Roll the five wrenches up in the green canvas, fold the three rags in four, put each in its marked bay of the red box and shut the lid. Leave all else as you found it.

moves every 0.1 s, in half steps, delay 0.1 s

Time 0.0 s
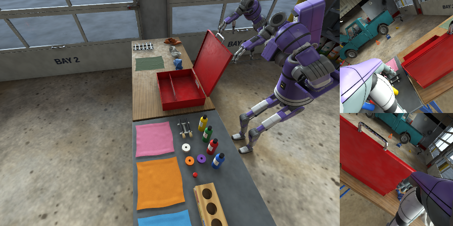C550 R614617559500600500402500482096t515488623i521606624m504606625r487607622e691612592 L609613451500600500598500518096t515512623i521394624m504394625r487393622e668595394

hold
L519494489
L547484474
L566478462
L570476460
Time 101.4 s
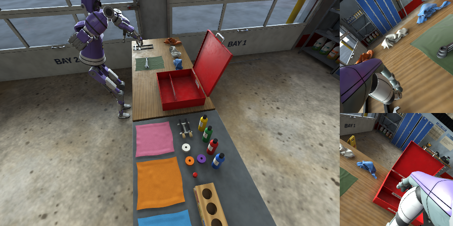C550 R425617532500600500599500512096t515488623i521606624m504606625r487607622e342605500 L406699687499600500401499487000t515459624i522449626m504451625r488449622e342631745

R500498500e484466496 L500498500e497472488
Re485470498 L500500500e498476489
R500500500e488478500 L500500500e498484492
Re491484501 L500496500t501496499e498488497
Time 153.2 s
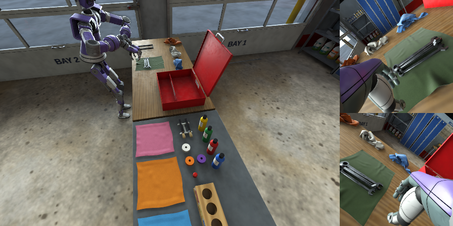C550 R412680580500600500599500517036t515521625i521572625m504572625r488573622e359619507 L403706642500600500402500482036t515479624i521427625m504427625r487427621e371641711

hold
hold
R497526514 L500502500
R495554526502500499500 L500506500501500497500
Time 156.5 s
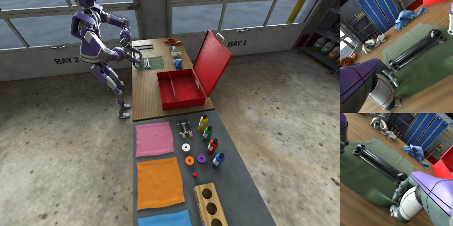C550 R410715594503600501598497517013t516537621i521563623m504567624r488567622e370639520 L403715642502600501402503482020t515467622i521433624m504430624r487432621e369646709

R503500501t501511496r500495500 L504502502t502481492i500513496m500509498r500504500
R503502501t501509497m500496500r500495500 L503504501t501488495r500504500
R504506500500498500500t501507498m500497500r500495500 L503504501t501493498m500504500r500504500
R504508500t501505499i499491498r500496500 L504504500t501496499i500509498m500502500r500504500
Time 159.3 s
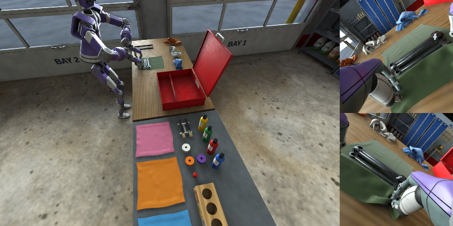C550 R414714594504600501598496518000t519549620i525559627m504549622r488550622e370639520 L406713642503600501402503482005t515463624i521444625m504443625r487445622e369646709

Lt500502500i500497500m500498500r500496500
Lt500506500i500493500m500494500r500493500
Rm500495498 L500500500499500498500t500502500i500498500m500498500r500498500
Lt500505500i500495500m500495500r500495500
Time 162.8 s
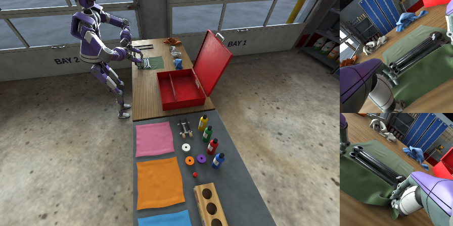C550 R414714594504600501598496518000t519549620i526559626m504548622r488548622e370639520 L405714641505600501402505482034t515477624i521428625m504426625r488429622e369647709

Lt501486497i500508499m500505500r500503500
L500502500t499513503i501496502m500500501r500499500
L500504500t499517504
L500506500t499513503i500497501m500501501r499500500
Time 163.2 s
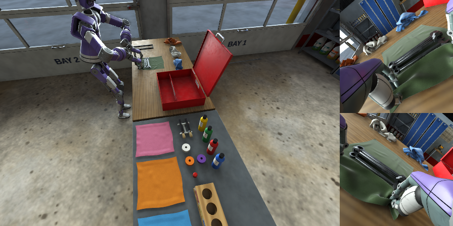C550 R414714594504600501598496518000t519549620i526559626m504548622r488548622e370639520 L406715641506600501402506482019t516466622i521433625m504430625r488431622e369647709

L498510501t499510502
Li500501500m500501500r500501500
L497508502500500500500t500505502m500501500r500504500
Lt501499500i500503499m500502499r500506500
Lt501492498i500507498m500504498
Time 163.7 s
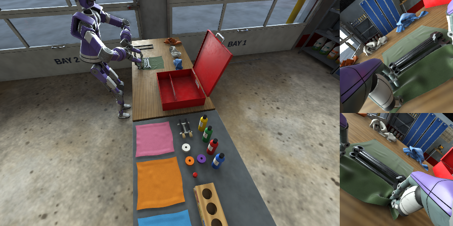C550 R414714594504600501598496518000t519549620i526559626m504548622r488548622e370639520 L406714641506600501402506482022t515469623i521432625m504432625r487433622e369647709

Lt502486496i499510497m500505498
Lt502486496i499509498m500505499
Lt501490497r500501500
Li500505500m500503500r500502500
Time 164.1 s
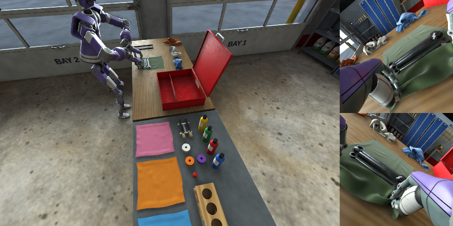C550 R414714594504600501598496518000t519549620i526558626m504548622r488548622e370639520 L406715641506600501402506482001t517456619i520441623m504437623r487437622e368647709

L497506499t500498500i500503500r500503500
Lt500501501i500502500r500503500
Lt499503502i501500500m500500501r500503500
L497508499t499505502i500499501r500503500
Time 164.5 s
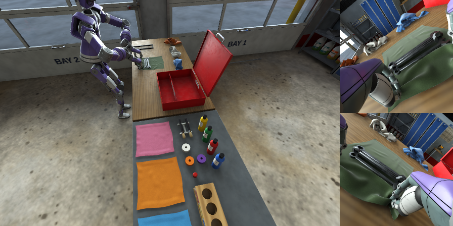C550 R414714594504600501598496518000t519549620i526558626m504548622r488548622e370639520 L406715641507600501402507482001t516457620i520442623m504440623r487440622e368647709

Lt499506502
Li500498501m500499501r500501500
Lt499508503i501496502m500498502r500497500
L498508501t499506502i501497501m500498501r500499500
Lt500499500i500501500m500501500r500501500
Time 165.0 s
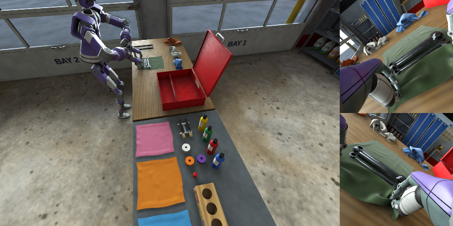C550 R414714594504600501598496518000t519549620i526559626m504548622r488548622e370639520 L406715641507600501402507482004t516460622i521442624m504440624r487442622e368647709

Lt501493498i500505498m500502499r500503500
L498508501
L498506501t501489496i500507498m500503499
Lt501489496m500503499
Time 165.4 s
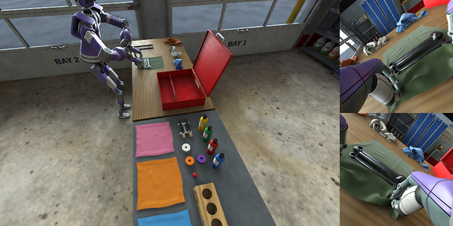C550 R414714594504600501598496518000t519549620i526558626m504548622r488548622e370639520 L406715641507600501402507482000t516457621i521443624m504441624r487443622e368647709

Li499508498
L497508499t501489495m500503499r500501500
Lt501488495i499509497
Lm500502500r500501500
Lr500501500
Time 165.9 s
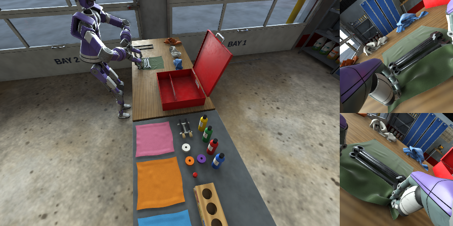C550 R414714594504600501598496518000t519549620i526559626m504548622r488548622e370639520 L406715641507600501402507482000t516456622i521443624m504445623r487444622e368647709

Li500510497
Lm500502500r500501500
Lt501487495
L498508501r500501500
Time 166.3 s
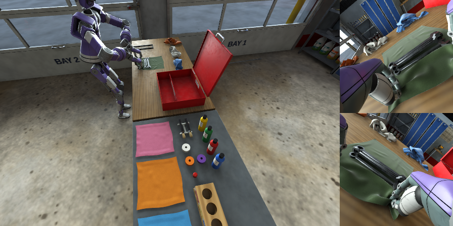C550 R414714594504600501598496518000t519549620i526559626m504548622r488548622e370639520 L406715641507600501402507482000t516456622i521443624m504445623r487445622e368647709

Lt501486494m500502499
Li499511496r500501500
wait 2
R503500501 L498504501
R505494501 L501498502500500504500
R507490503 L505492501
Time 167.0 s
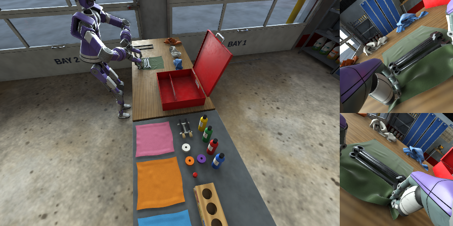C550 R414714594504600501598496518000t519549620i526559626m504548622r488548622e370639520 L406715641507600501402507482000t516456622i521443625m504446623r487447622e368647709

R507486503498500501500 L505486501500502504500
R505486501 L505484501500502504500
R507488500 L505486501500500504500
R507490500501502502500 L507488500
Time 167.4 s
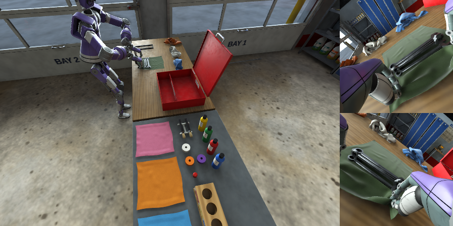C550 R415711595503600501598497518000t519550620i526559626m504547622r488548622e371638521 L407712642503600501402503483000t516456622i520443625m504446623r487447622e369645710

R510488501 L510488501499500503500
R510488501498500501500 L511488503
R511488503498500501500 L513488502
R511488503 L513488502
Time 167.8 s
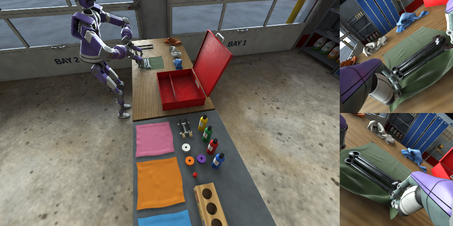C550 R417709595502600500598498518000t519550620i526559626m504547622r488548622e372636521 L409709642501600501402501483000t516456622i520443625m504446623r487447622e370644710

R511488503499500503500 L511488503499500503500
R511488503 L511488503
R511488503 L511488503
R510490501501500502500 L513488502
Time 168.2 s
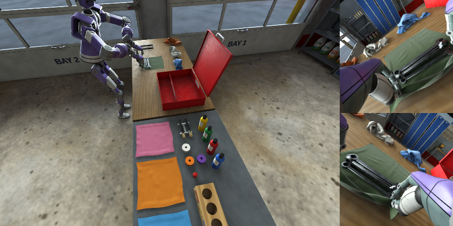C550 R419706596501600500598499518000t519550620i526559626m504547622r488548622e374635522 L411707642500600500401500483000t516456622i520443625m504446623r487447622e371642711

R510488501 L510488501499500503500e507486500
R507490500 L507492500
R504496500498500501500
hold
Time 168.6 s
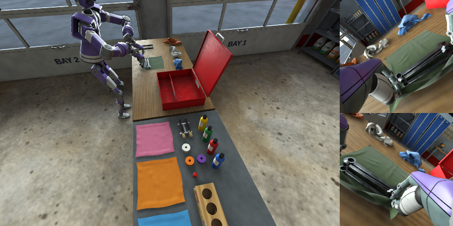C550 R421703596500600500598500518000t519550620i526559626m504547622r488548622e374634522 L413704643499600500401499483000t516456622i520443625m504446623r487447622e372639711

L500500500
hold
R503502501501500502500 L503500501501500502500
R508500502499500505500 L508498502500500504500
R511496503498500508500 L511496503498500508500
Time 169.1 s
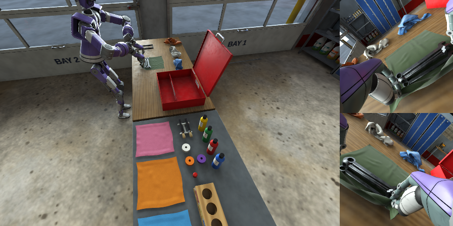C550 R422703596499600500598501518000t519550620i526559626m504547622r488548622e375634522 L414704643498600500401498483000t516456622i520443625m504446623r487447622e372639711

R511496503501500509500 L511496503498500508500
R513498502500500507500 L511496503498500508500
R513496502498500508500 L513496502498500508500
R513496502498500508500e516486511 L513496502500498507500
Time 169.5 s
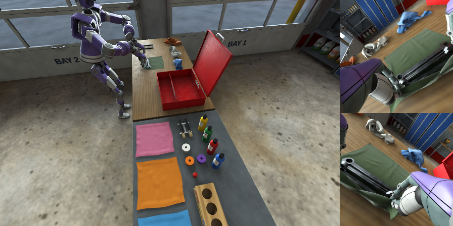C550 R424703596493600499598507518000t519550620i526559626m504547622r488548622e377632524 L416703643492600499402492483000t516456622i520443625m504446623r487447622e372638711

R511496503498500508500 L513496502500498507500
R510498501498502508500 L511496503498500508500
R511498503500500507500 L510494501497500507500
R513496502500500507500 L511496503498500508500
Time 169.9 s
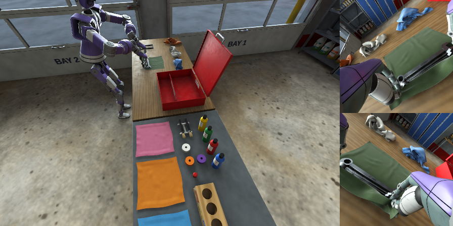C550 R426702597487599498598514517000t519550620i526559626m504547622r488548622e380630526 L418702644486599498403486482000t516456622i520443625m504446623r487447622e373636710

R513496502498500508500 L513496502500500507500
R513496502498500508500 L513496502500500507500
R513500502499500510500 L513498502498500508500
R513500502499500510500 L513500502497500511500
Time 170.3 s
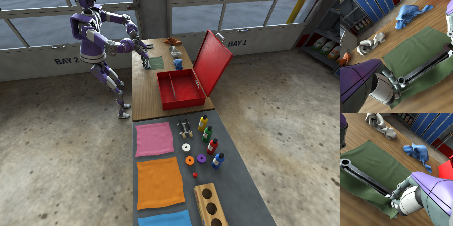C550 R429701597481598497597520517000t519550620i526559626m504547622r488548622e382629528 L421701644481598497404481482000t516456622i520443625m504446623r487447622e374635709

R513502502499500510500 L513502502497500511500e508490493
R514502503497500511500 L513502502499500510500
R514502503497500511500 L513502502499500510500
R513502502499500510500 L514502503499500510500
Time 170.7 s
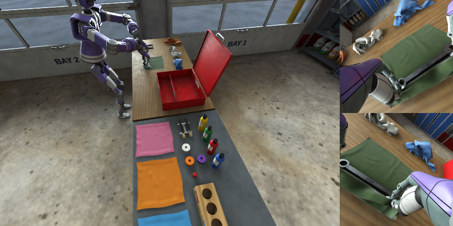C550 R431701598473596495595528517000t519550620i526559626m504547622r488548622e385629532 L423702644473596495405473483000t516456622i520443625m504446623r487447622e376634708

R511502503499500510500 L512502504499500510500
R513502502497500511500 L513502502497500511500
R513502502496500509500 L513502502496500509500
R513502502498500508500 L514502503498500508500
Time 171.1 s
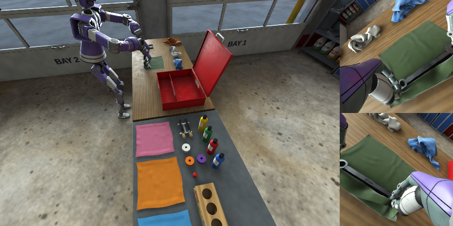C550 R434702598465593494592536517000t519550620i526559626m504547622r488548622e387629536 L426702645465594494408465483000t516456622i520443625m504446623r487447622e377633705

R511502503500500507500 L511502503500500507500
hold
hold
R500498500500500500500
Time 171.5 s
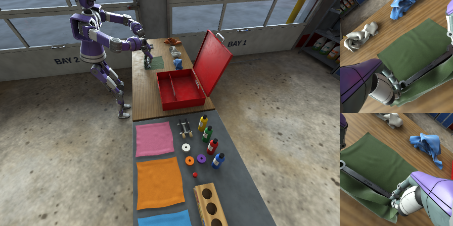C550 R436702598460591493590541516000t519550620i526559626m504547622r488548622e389629539 L428702645460592493410460484000t516456622i520443625m504446623r487447622e378634704

hold
R500500500
hold
R501502502499500503500 L503500501499500503500
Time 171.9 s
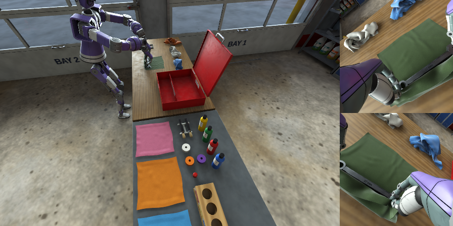C550 R436702599460591493590541516000t519550620i526559626m504547622r488548622e389629539 L428702645461592493410460484000t516456622i520443625m504446623r487447622e378633704

R505504501499500505500 L507502500499500505500
R511506503500500507500 L510504501498500508500
R513506502500500507500i494476490 L511506503498500508500
R511506503497500507500 L511506503498500508500
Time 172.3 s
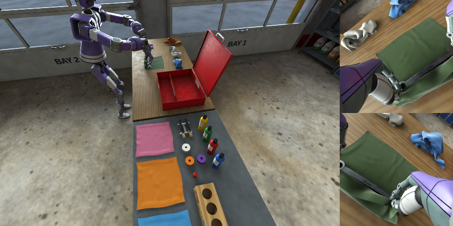C550 R437703599456590493588545516000t519550620i525559627m504547622r488548622e390629541 L429703646456590492412456484000t516456622i520443624m504446623r487447622e379634702

R510504501497500507500i495475489 L510506501498500508500
R511506503498500508500t502522488 L512506500500500507500
R513506502500500507500 L513506502500500507500
R513506502500500507500 L513506502498500508500
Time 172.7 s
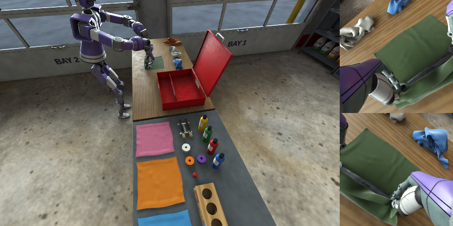C550 R439704599451587491585550515000t518550620i523559627m504547622r488548622e392630546 L431704646451587491415450485000t515456622i520443624m504446623r487447622e380634699

R512506500498500508500 L511506503498500508500
R511506503497500507500 L511506503500500507500
R511506503497500507500 L511506503500500507500
R511506503500500507500 L510506501499500505500
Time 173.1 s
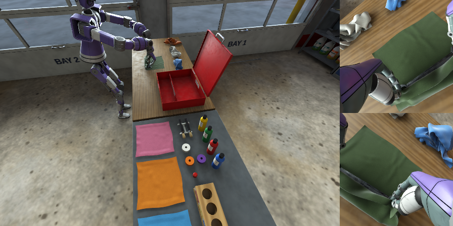C550 R442705600446584490582555514000t518550621i523559627m504547622r488548622e394631551 L433705646446583490418445485000t515456622i520443624m504446623r487447622e381635694

R510506501500500507500m501496498 L510506501499500505500
R510508501499500505500 L510508501499500505500
R509508504499500505500t501522487 L510508501499500505500
R510508501499500505500t501522487 L509508504499500505500
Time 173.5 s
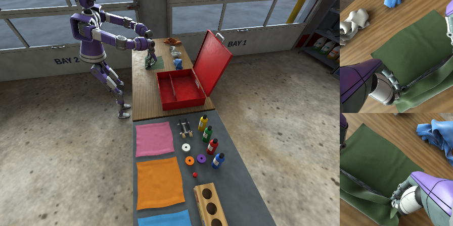C550 R444707600442581490579559514000t518550621i524559627m505548622r488548622e395632557 L435707647442580489421441486000t515456622i520443624m504446623r487447622e383636690

R510508501499498505500 L510508501500500507500
R508510502499500505500 L510510501
R508510502499500505500 L510508501500500504500
R508508502499500505500 L508508502499500505500
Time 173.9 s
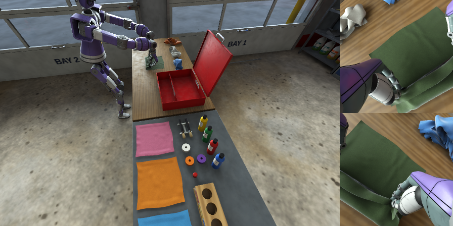C550 R445709600438578489577563514000t518550621i524559627m505548622r488548622e396633563 L437708647438578489424437486000t515456622i520443624m504446623r487447622e384636684

hold
hold
hold
R502500499m500496498
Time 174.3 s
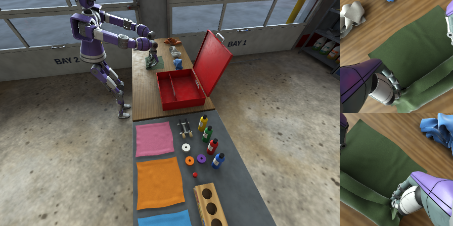C550 R446709601437576488575564514000t518550621i524559627m505548622r488548622e396634567 L438709647436576488425435486000t515456622i520443624m504446623r487447622e384636680

Rt500517491i496478491m500498499r500501500 Lt501490496i500508497m500501500r500499500
Rt498502499i497488495m500504501r500505500 Lt500499499i500503499m500498501r500497500
Rt497489503i497496498m499509503r500508500 Lt500507502i500499501m500496502r500495500
Rt497486504i497497498m499510503r500508500 Lt500509502i500498501m500496502r500495500
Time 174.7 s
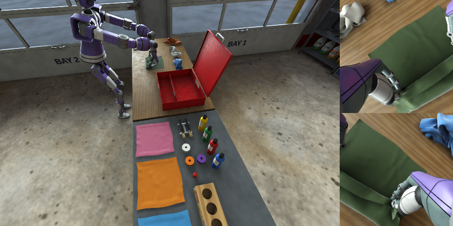C550 R446709601437577488575564513000t518550621i523560627m505548622r488551622e396634568 L438709647437576488425435486000t515457622i521443624m504445624r487445622e384636680

Rt496484504m499511503 Lt500509502m500497501
Rt497489503i499498499m500506502 Li500498500m500498500r500498500
Rt499495500i500503500m500503500r500503500 Lt500503500i500497500m500497500r500498500
Rt500499500 Li500498500r500498500
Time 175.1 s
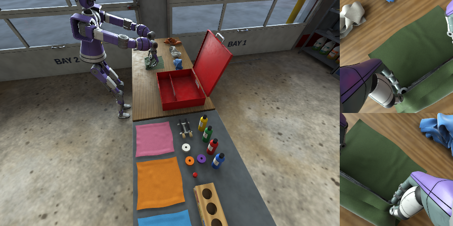C550 R446709601437577488575564513009t515534625i520557625m504559626r488558622e396634568 L438709647437576488425436486010t515466624i521441625m504441625r487440622e384636680

Lt500501500
Rt500499500i500502500m500501500r500502500 Lt500502500i500498500m500498500r500498500
Rt500498500i500503500m500503500r500503500 Lt500502500m500498500r500498500
Lt500502500i500498500r500498500
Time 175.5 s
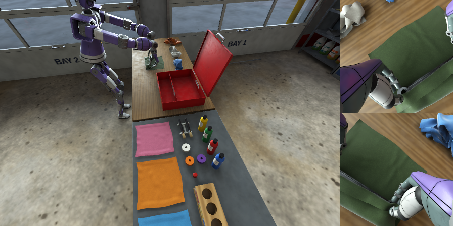C550 R446709600437577488575564513012t515533625i521560625m504561625r488561622e396634568 L438709647437576488425436486014t515468624i521438625m504438625r487438622e384636680

hold
Rt500499500r500501500 Lt500502500i500498500m500498500r500498500
Rt500497500i500503500m500503500r500503500 Lt500503500i500498500m500497500r500497500
Li500498500m500498500
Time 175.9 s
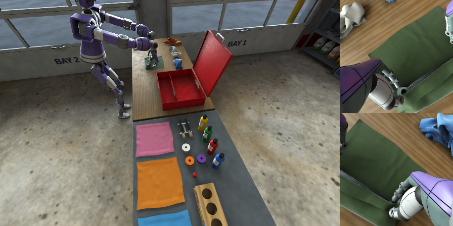C550 R446709600437577488575564513017t515531625i521563625m504563625r488563622e396634568 L438709647437576488425435486019t515470624i521436625m504436625r487436622e384636680

hold
Lt500502500i500498500m500498500r500499500
R504498500501500497500t500498500i500502500m500501500r500502500 L505498501501500497500r500499500
R510494501502500492500i500501500r500501500 L513494502502500492500i500498500r500498500
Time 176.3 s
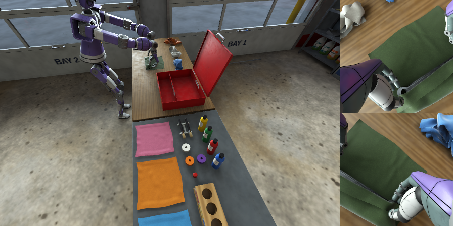C550 R446709601437577488576564513022t515529625i521565625m504566625r488566622e396634568 L438709647437577488425436486023t515473624i521434625m504434625r487433622e384636680

R515490502502500487500t501497500i500503500m500502500r500503500 L515490502503502486500t500502500i500498500m500498500r500498500
R515490502502500485500t501499500i500501500m500501500r500501500 L514490503503500486500i500498500r500498500
R512482500502500480500t500496500i500504500m500504500r500504500e498480457 L509482504505500481500t500504500i500496500m500496500r500496500
R504470500503500475500t500499500i500501500m500501500r500501500 L505470501505500474500t500502500i500498500m500498500r500498500e494478560
